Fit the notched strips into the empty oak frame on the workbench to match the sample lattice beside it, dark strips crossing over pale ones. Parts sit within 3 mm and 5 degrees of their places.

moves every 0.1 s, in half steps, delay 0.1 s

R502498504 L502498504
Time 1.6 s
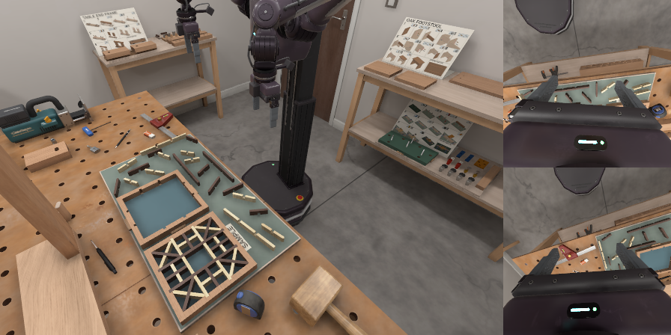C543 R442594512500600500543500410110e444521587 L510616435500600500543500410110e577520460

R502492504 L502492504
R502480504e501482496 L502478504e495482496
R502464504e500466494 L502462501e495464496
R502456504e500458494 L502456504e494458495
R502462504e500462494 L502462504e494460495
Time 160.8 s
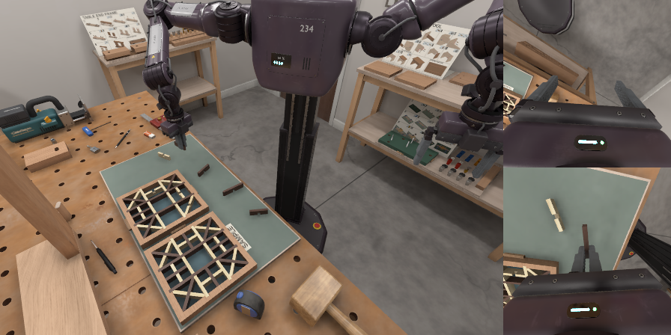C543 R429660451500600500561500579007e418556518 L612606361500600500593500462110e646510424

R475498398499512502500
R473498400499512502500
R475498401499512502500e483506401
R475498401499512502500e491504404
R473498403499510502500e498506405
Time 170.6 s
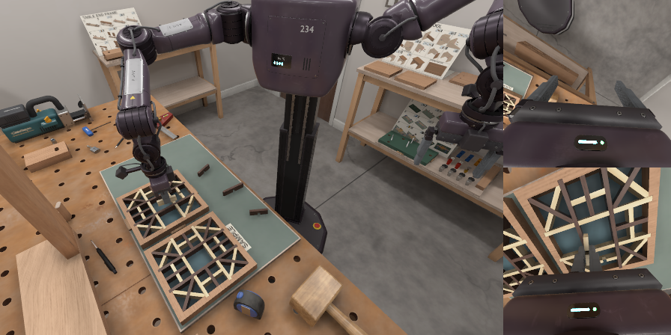C543 R431661383500600501454499589007e418563449 L613606361500600500593500462110e646510425

R511512470499478502500
R505510486500486500500
hold
R500500503
hold
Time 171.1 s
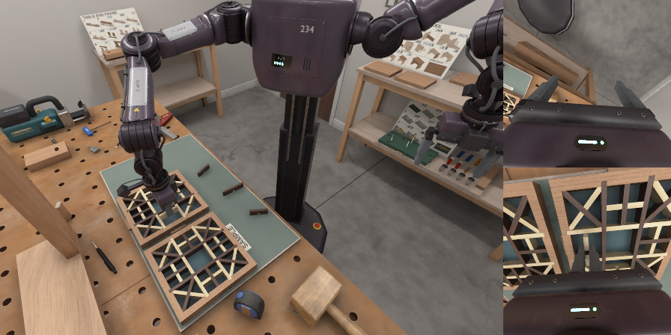C543 R434663375500600500438500579007e423564441 L613606361500600500593500462110e646510425

hold
hold
hold
R499498504
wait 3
R499500502499498502500
R499504502
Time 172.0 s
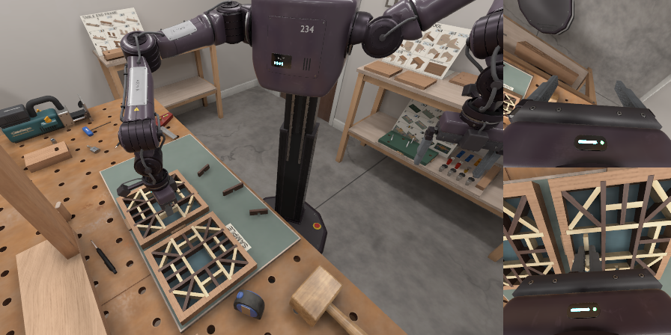C543 R434663375500600500438500579007e422564442 L613606361500600500593500462110e646510425

R500506503
R500506503
R500506503
R500506503
hold
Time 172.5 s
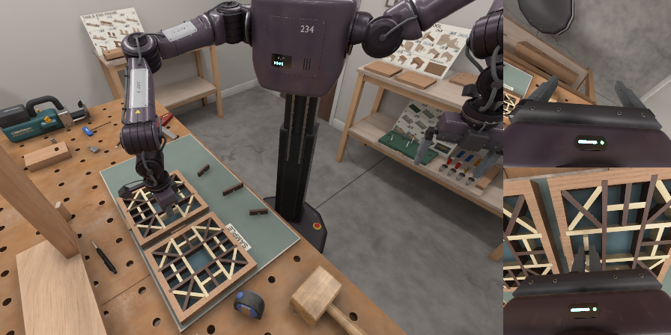C543 R434665375499600500438500578007e423565441 L613606361500600500593500462110e646510425

hold
hold
R497506503
R497512503
R500514503
R500514503
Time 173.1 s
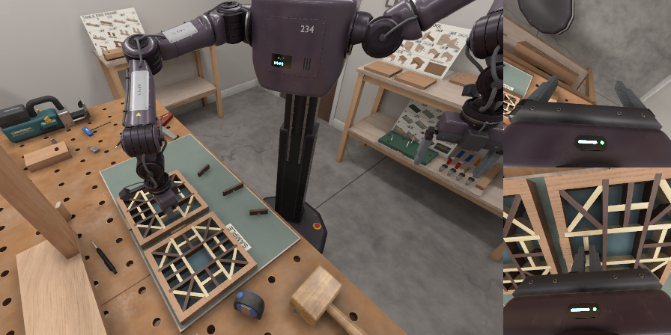C543 R434667375499600500438500578007e423566441 L613606361500600500593500462110e646510425

R500510503
R500506503
R500504503
hold
hold
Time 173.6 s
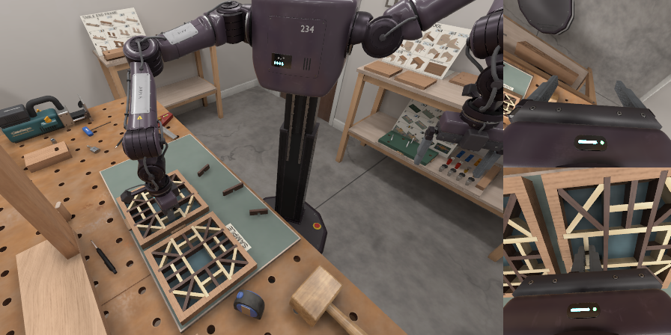C543 R434669375499600500438500578007e424567441 L613606362500600500593500462110e646510425

hold
R500502503500500500510
R500502503500500500507
hold
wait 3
R500490503
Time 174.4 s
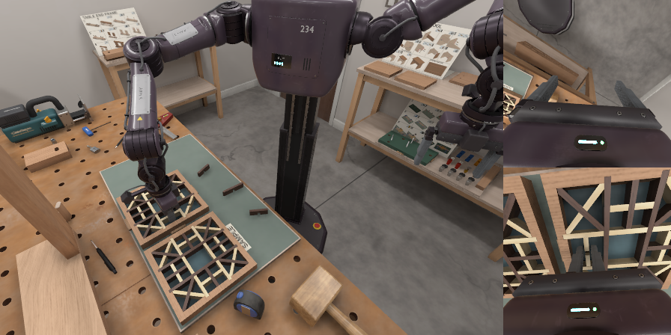C543 R434670375499600500438500578014e424567440 L613606361500600500593500462110e646510425

R500474503
R501468511498498499500e492478506
R508472528500494500500
R515480547500492500506
R521486564500490500500
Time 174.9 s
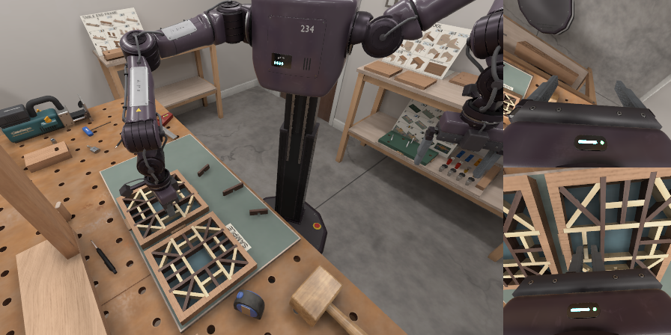C543 R435664377500600500436500577014e421563443 L613606361500600500593500462110e646510425

R525492578500488500500
R529496586500488500500
R529500592501488498500
R530500593501488498500
R530500590500488500500
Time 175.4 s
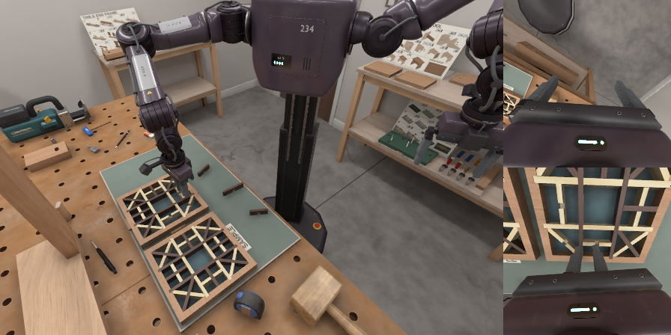C543 R442662398499600500428500570020e414562459 L613606362500600500593500462110e646510425

R532500589500488500500
R532500589501488498500e489494552
R530500587501488498500
R527502579500488500500
R521508564500488500500
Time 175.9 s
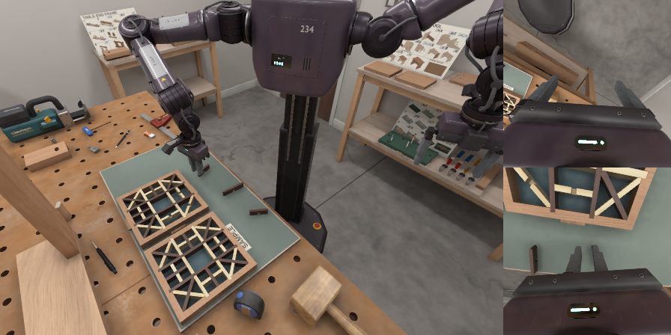C543 R450662422500600500421500561020e410561476 L613606362500600500593500462110e646510425

R515512547501488498500
R509514532501490498500
R505510518
R503504508
hold
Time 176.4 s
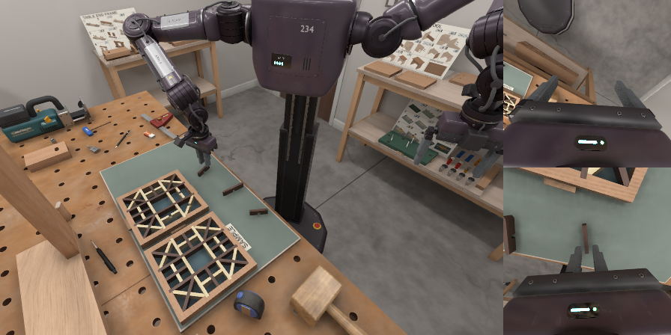C543 R454665434500600500415500553020e410562483 L613606361500600500593500462110e646510424

hold
R502510504
R503520503
R502522501
R500518500
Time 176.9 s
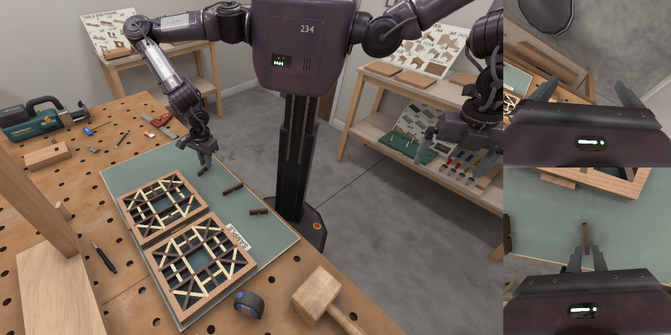C543 R455668434500600500415500553020e410563482 L613606362500600500593500462110e646510425

hold
R500502503
R500500503499500502480
hold
hold
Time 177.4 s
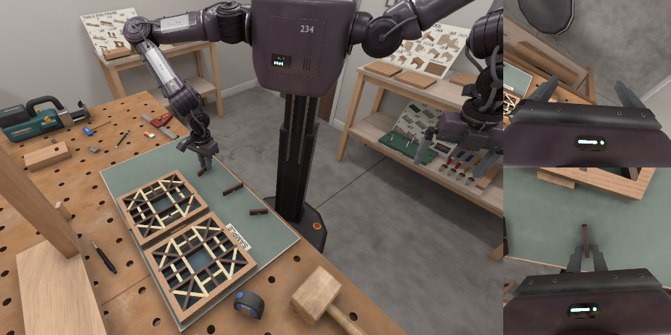C543 R455670434500600500415500553020e410564481 L613606362500600500593500462110e646510425

hold
hold
hold
hold
hold
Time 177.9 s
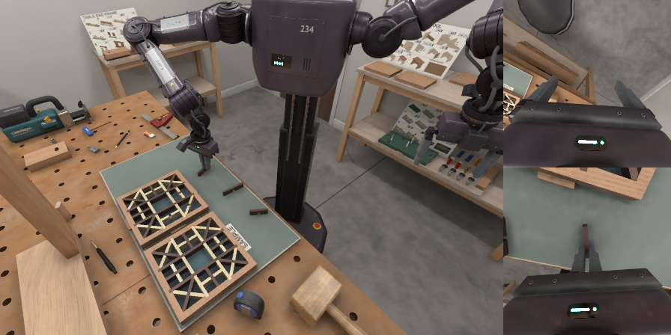C543 R455670434500600500415500553007e410564481 L613606361500600500593500462110e646510425

R500496503
R500488503
R500478503
R500468503
R498464499
R493470483501506498500
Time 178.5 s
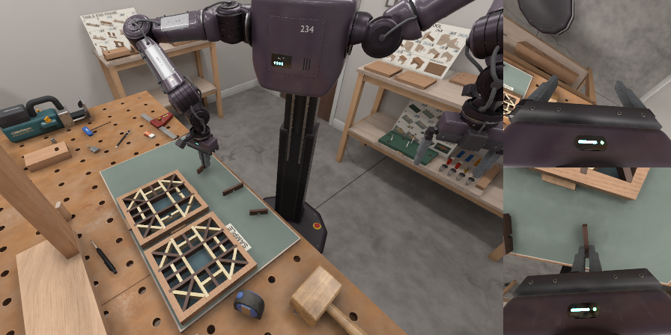C543 R455666434500600499416500553007e410563483 L613606361500600500593500462110e646510425

R483478464501514498500
R473486442500518500500e500488460
R467492426500520500500
R462496416500520500500
R460498415499520502500
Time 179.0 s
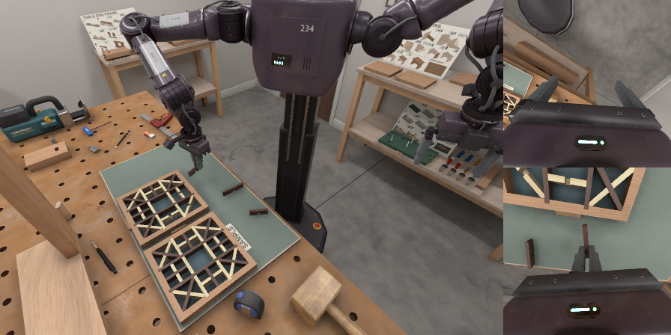C543 R449660422500600500423500564007e410560476 L613606361500600500593500462110e646510424

R465502427499520502500
R472510444500520500500
R482512460499516502500
R488512477499510502500
R495506490500506500500
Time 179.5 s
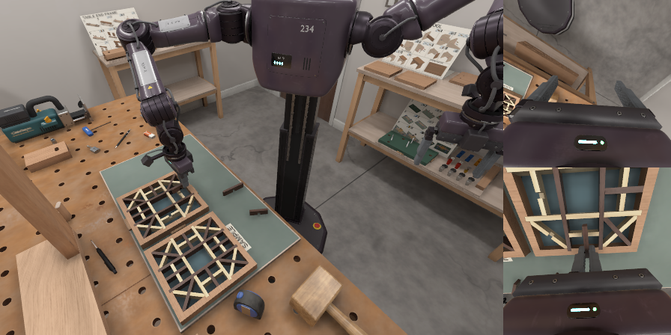C543 R441662403500600500436500577007e412562463 L613606361500600500593500462110e646510425

hold
hold
hold
R500502503499500502500
R500504503
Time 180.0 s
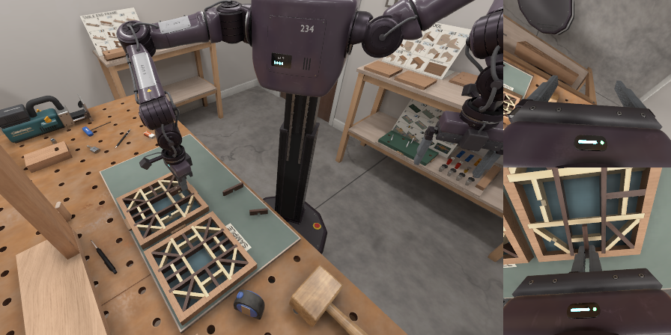C543 R440663401500600500438500578007e413562462 L613606362500600500593500462110e646510425

R500506503
R500506503
R500506503
R499506504
hold
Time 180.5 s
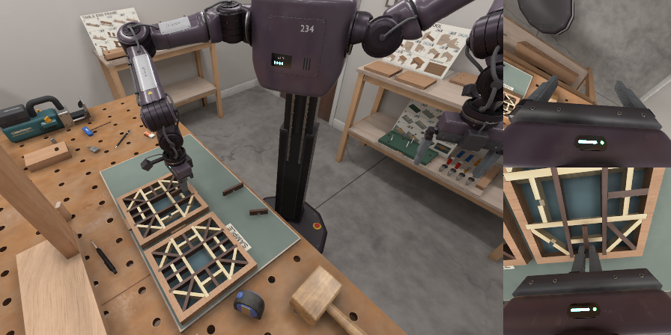C543 R440665401499600500438500578007e413563462 L613606361500600500593500462110e646510425

R500500503
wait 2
R500506503
R500512503
R500514503
R502512501
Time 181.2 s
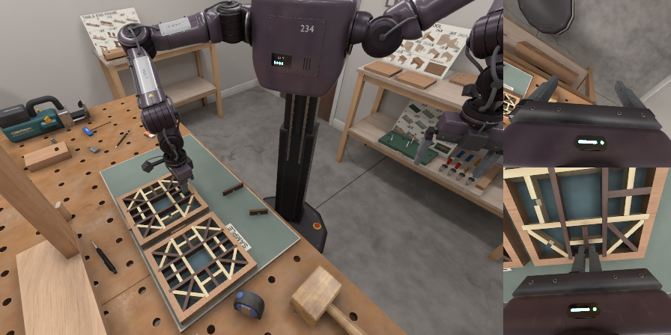C543 R440667402499600500438499578007e413564461 L613606361500600500593500462110e646510425

R499510502
R499508502
hold
hold
R500502503498500499500
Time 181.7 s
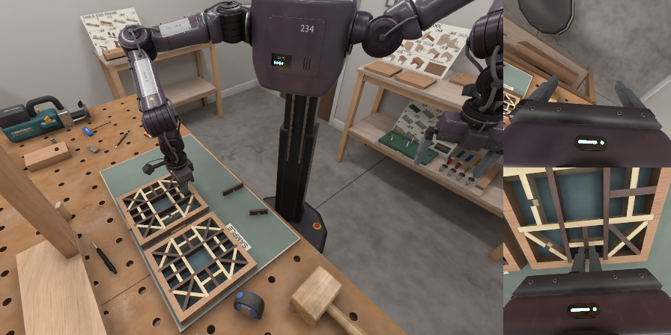C543 R440669402499600500438499578007e413565461 L613606362500600500593500462110e646510425

hold
hold
R500502503500500500510
R500502503500500500507
hold
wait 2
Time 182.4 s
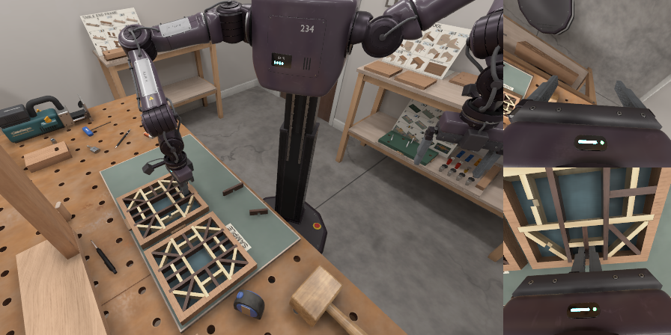C543 R440669402500600499438500578011e413565461 L613606361500600500593500462110e646510425

hold
R502496501
R502482501e498488499
R503470503e498482499
R517468504
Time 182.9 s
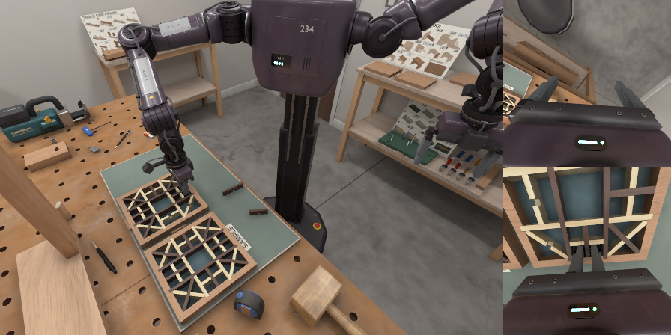C543 R440667401500600499438500578014e413564461 L613606361500600500593500462110e646510425

R537476509500502500506
R560484510500504500500
R580490512500506500500
R593494515500506500500
R600498516
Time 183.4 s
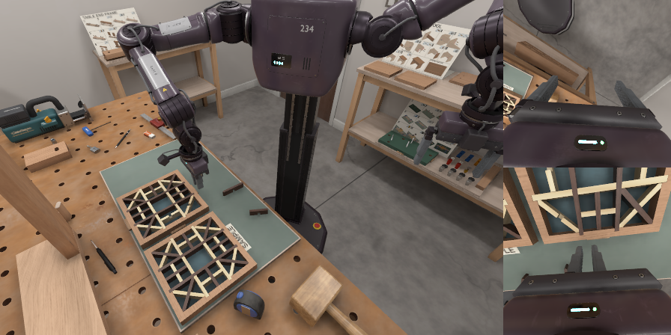C543 R456662404500600499441500580020e414563458 L613606362500600500593500462110e646510425

R599500514501504498500
R593500515501506498500e530510441
R579504516500504500500
R562510511500504500500
R543512508
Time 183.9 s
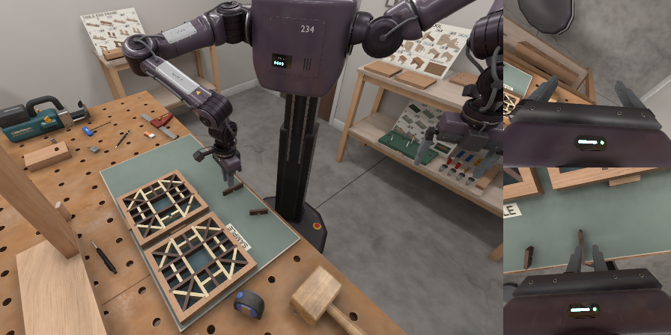C543 R480663407499600500444500583020e421567444 L613606361500600500593500462110e646510425

R526512507500502500500
R510508504500502500500
hold
hold
hold
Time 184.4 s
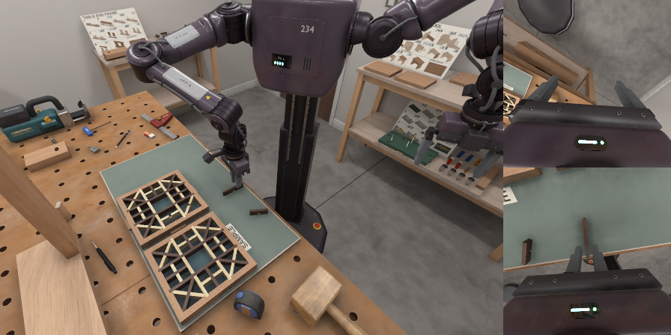C543 R485665408500600500446500584020e425570440 L613606361500600500593500462110e646510425

R500498503
R500500503
R500510503
R499518502
R499518502
R497514503
hold
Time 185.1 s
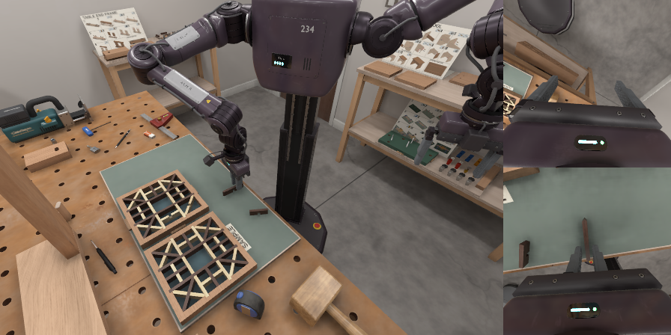C543 R486668408500600500446500584020e425571439 L613606361500600500593500462110e646510425

hold
R500500503498500499480
hold
hold
hold
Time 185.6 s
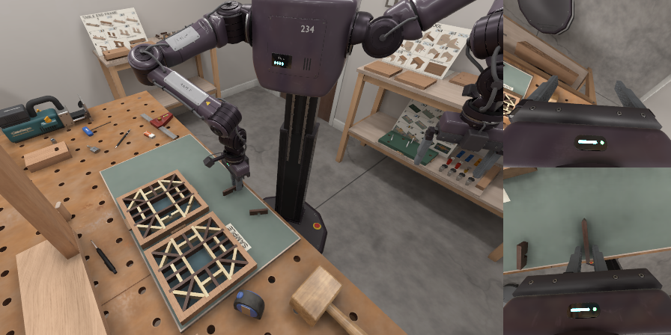C543 R486670408500600500445500584020e425572440 L613606361500600500593500462110e646510425

hold
hold
R499496502
R499488502
R500478503
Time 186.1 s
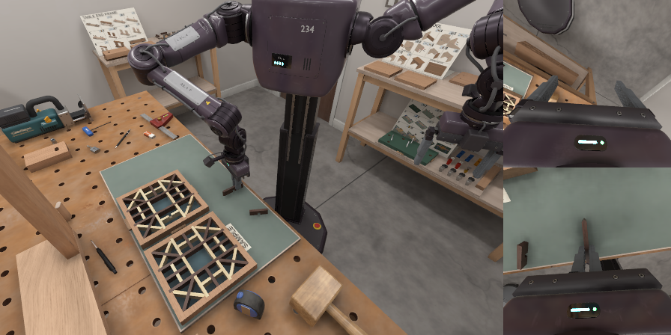C543 R485669408500600500446500584007e425572440 L613606361500600500593500462110e646510425

R500468503
R496464502500502500500e497466495
R484470494500512500500e497458495
R472478483500522500500
R453484472500530500500
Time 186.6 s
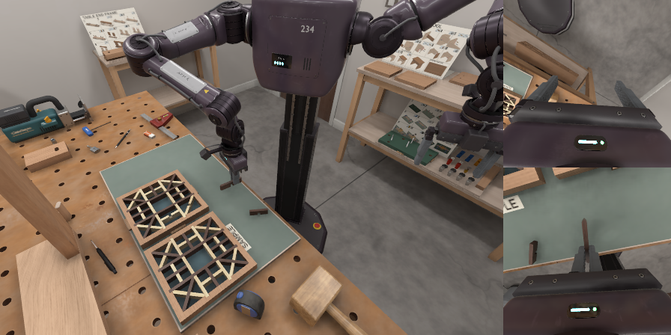C543 R483661406500600500451500587007e424565440 L613606361500600500593500462110e646510425

R438490462500532500500
R429496457500534500500
R424498453500534500500
R424498453500534500500
R427500455499534502500
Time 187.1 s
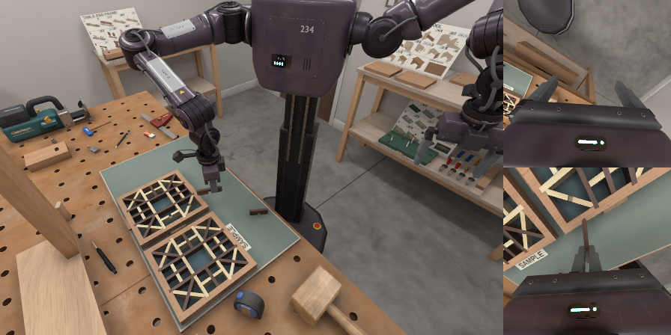C543 R466660394500600500480500598007e420563445 L613606361500600500593500462110e646510425

R439504463499534502500
R453510472500532500500
R466512481500526500500e505502491
R478512489499518502500
R490506496497510500500
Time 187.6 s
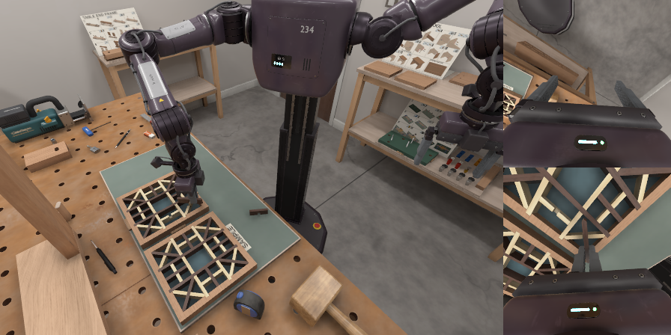C543 R452662385500600500509500600007e420564445 L613606361500600500593500462110e646510425

hold
R500498503500500500500
hold
hold
R499502502503500500500
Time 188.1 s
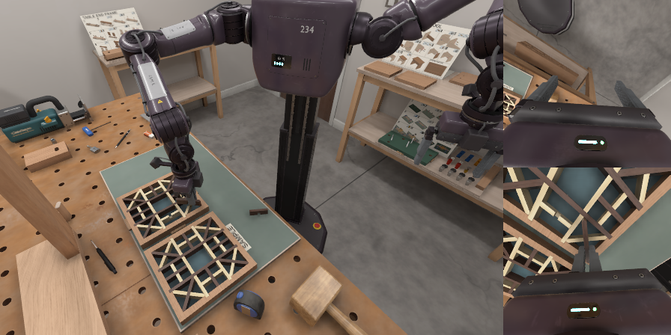C543 R451662385500600500512500599007e420564445 L613606361500600500593500462110e646510425

hold
R500504503
R499506504
R499506504
R499506502
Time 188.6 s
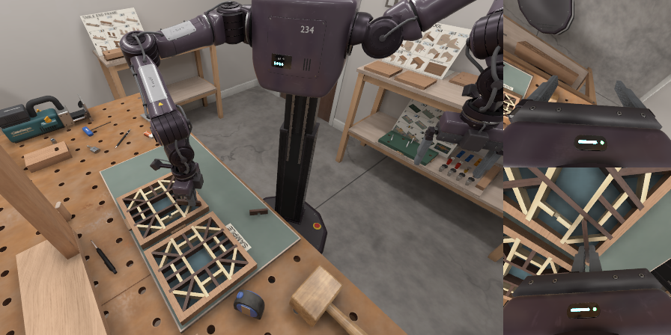C543 R451664385500600501512499599007e421565444 L613606361500600500593500462110e646510425

R499504502
hold
hold
R500506503
R500512503
R500514503
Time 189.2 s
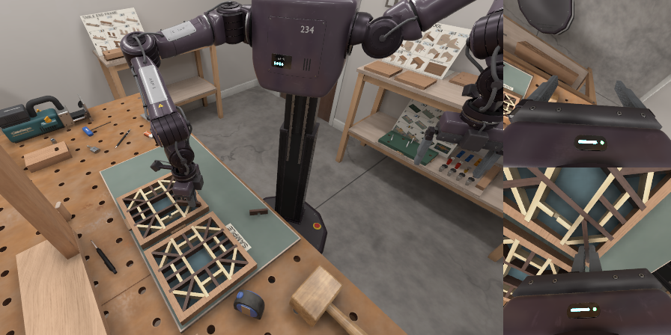C543 R451665385500600501512499599007e421565444 L613606361500600500593500462110e646510425

R500514503
R500512503
R500508503
hold
hold
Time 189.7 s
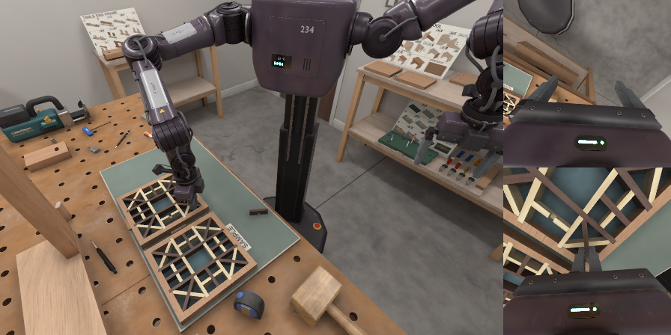C543 R451669385500600501512499599007e422567444 L613606361500600500593500462110e646510425

hold
R500502503500500500510
R500502503500500500505
hold
hold
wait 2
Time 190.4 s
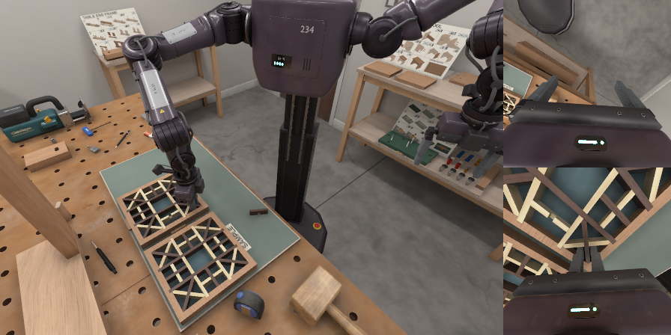C543 R451669385500600501512499599012e422567443 L613606361500600500593500462110e646511425

R499492504
R497480503
R509472502500498500500
R527474500500494500500
R549480498500492500508
